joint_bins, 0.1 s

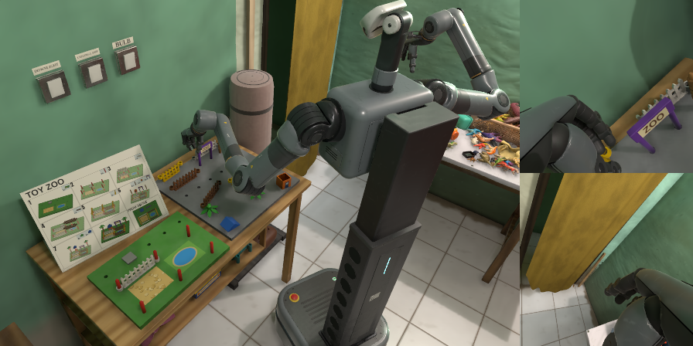R joints -28 68 66 122 -105 98 -156, 359 -451 485, 0 -1 -100, 92 -39 0, 96, tips 17 -13 122, 29 106 123, 6 107 125, -18 107 121. L joints 15 29 -7 88 14 -66 29, 626 386 147, -1 0 -100, -96 -29 1, 19, tips 16 -29 124, 25 -64 125, 6 -64 125, -13 -40 67. Torso joints 753. Base. Camera -659 782 1107, 67 -38 -64, -47 -88 3

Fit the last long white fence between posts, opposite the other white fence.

128 128 128 128 128 128 128 255 128 128 128 128 128 128 128 128 128 128 128 128 140 124 123 114 127 131 130 49 128 128 128 128 128 128 128 128 128 128 128 128 128 128 128 128
